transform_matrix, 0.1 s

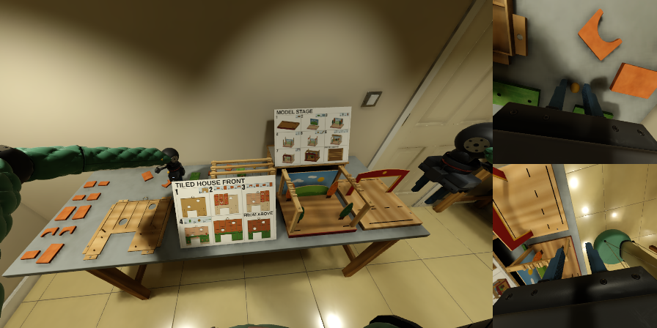R 435 -622 292, 0 0 -100, -100 0 0, 40. L 847 323 -9, 0 0 -100, 100 0 0, 30. Base. Camera 145 -11 722, 76 -7 -65, -9 -100 0
right matrix: 0.002 -1.000 0.002 0.435 -1.000 -0.002 0.003 -0.622 -0.003 -0.003 -1.000 0.292; gripper: 0.040
left matrix: -0.003 1.000 -0.002 0.847 1.000 0.003 -0.001 0.323 -0.001 -0.002 -1.000 -0.009; gripper: 0.030
base: 0.000 0.000 0.000

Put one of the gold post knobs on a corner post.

right matrix: 0.002 -1.000 0.002 0.435 -1.000 -0.002 0.001 -0.622 -0.001 -0.002 -1.000 0.292
left matrix: -0.003 1.000 -0.002 0.847 1.000 0.003 -0.002 0.322 -0.002 -0.002 -1.000 -0.009; gripper: 0.000
